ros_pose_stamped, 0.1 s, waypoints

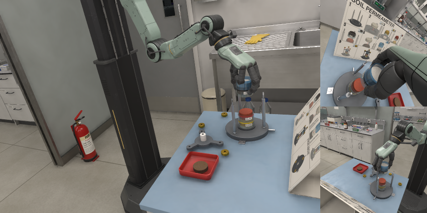R 680 -77 187, -1 -1 -100, 95 -31 0, 52, tips 19 20 149, 31 91 150, 8 92 150, -13 51 68. Base. Camera 1067 -914 562, -65 65 -40, 75 64 -19
pose: {position: {x: 0.6801, y: -0.0769, z: 0.1875}, orientation: {x: 0.809, y: 0.588, z: -0.004, w: 0.001}}
gripper: {position: 0.0517}
thumb: {thumb_x: 0.0194, thumb_y: 0.0204, thumb_z: 0.1488}
index: {index_x: 0.0312, index_y: 0.0908, index_z: 0.1504}
middle: {middle_x: 0.0079, middle_y: 0.0916, middle_z: 0.1500}
ring: {ring_x: -0.0134, ring_y: 0.0514, ring_z: 0.0677}
base: {forward: 0.0000, left: 0.0000, turn_left: 0.000}

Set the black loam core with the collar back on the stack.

pose: {position: {x: 0.6798, y: -0.0766, z: 0.1484}, orientation: {x: 0.811, y: 0.585, z: -0.003, w: 0.000}}
gripper: {position: 0.0372}
thumb: {thumb_x: 0.0204, thumb_y: 0.0279, thumb_z: 0.1478}
index: {index_x: 0.0302, index_y: 0.0868, index_z: 0.1494}
middle: {middle_x: 0.0078, middle_y: 0.0881, middle_z: 0.1490}
ring: {ring_x: -0.0133, ring_y: 0.0512, ring_z: 0.0682}
base: {forward: -0.0001, left: 0.0000, turn_left: -0.001}
